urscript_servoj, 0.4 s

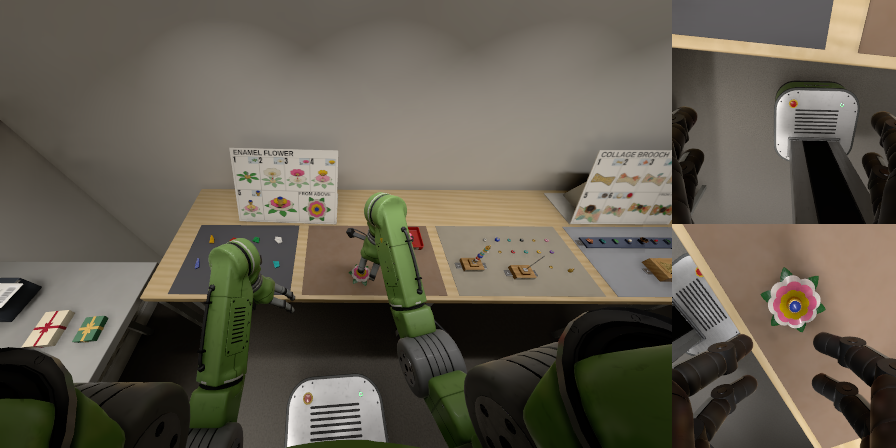R joints -9 -24 74 69 105 165 144, 444 -138 119, 0 0 -100, 87 -50 0, 45, tips 18 -31 147, 18 30 147, -18 30 147, -18 -30 146. L joints -3 -55 82 87 117 152 -150, 344 182 103, 0 0 -100, 0 -100 0, 126, tips 18 74 147, 18 -74 147, -18 -74 147, -18 74 147. Torso joints 769. Base. Camera 108 -5 748, 63 -4 -78, -6 -100 0
servoj([-0.1627, -0.4254, 1.2836, 1.2088, 1.8289, 2.8802, 2.5102]) # right
rq_move(164) # right
set_thumb([0.018, -0.031, 0.147]) # right
set_index([0.018, 0.030, 0.147]) # right
set_middle([-0.018, 0.030, 0.147]) # right
set_ring([-0.018, -0.030, 0.146]) # right
servoj([-0.0595, -0.9594, 1.4274, 1.5252, 2.0382, 2.6479, -2.6148]) # left
rq_move(0) # left
set_thumb([0.018, 0.074, 0.147]) # left
set_index([0.018, -0.074, 0.147]) # left
set_middle([-0.018, -0.074, 0.147]) # left
set_ring([-0.018, 0.074, 0.147]) # left
set_torso([0.769])
set_base([0.000, 0.000, 0.0000])

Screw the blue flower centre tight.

halt
